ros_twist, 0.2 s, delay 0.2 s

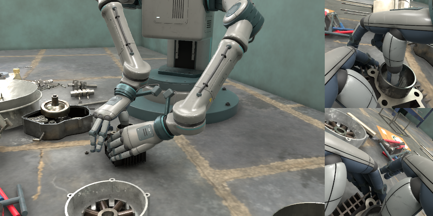R 612 44 67, 19 6 -98, 96 -22 18, 93, tips 14 -11 121, 24 104 119, 6 105 123, -9 31 78, -18 32 70. L 566 61 56, -46 -59 -66, -79 62 0, 93, tips 18 14 121, 22 -103 119, 5 -98 124, -12 -98 120, -28 -103 97. Camera 1218 459 420, -87 -38 -32, -41 91 2

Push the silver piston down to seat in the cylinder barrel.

right_twist: {linear: {x: 0.000, y: -0.001, z: 0.016}, angular: {x: 0.00, y: 0.00, z: 0.00}}
right_gripper: {position: 0.093}
right_thumb: {thumb_x: 0.000, thumb_y: 0.000, thumb_z: 0.000}
right_index: {index_x: 0.000, index_y: 0.000, index_z: 0.000}
right_middle: {middle_x: 0.000, middle_y: 0.000, middle_z: 0.000}
right_ring: {ring_x: 0.000, ring_y: 0.000, ring_z: 0.000}
right_little: {little_x: 0.000, little_y: 0.000, little_z: 0.000}
left_twist: {linear: {x: 0.000, y: 0.000, z: 0.000}, angular: {x: 0.00, y: 0.00, z: 0.00}}
left_gripper: {position: 0.084}
left_thumb: {thumb_x: 0.000, thumb_y: 0.000, thumb_z: 0.000}
left_index: {index_x: 0.000, index_y: 0.000, index_z: 0.000}
left_middle: {middle_x: 0.000, middle_y: 0.000, middle_z: 0.000}
left_ring: {ring_x: 0.000, ring_y: 0.000, ring_z: 0.000}
left_little: {little_x: 0.000, little_y: 0.000, little_z: 0.000}
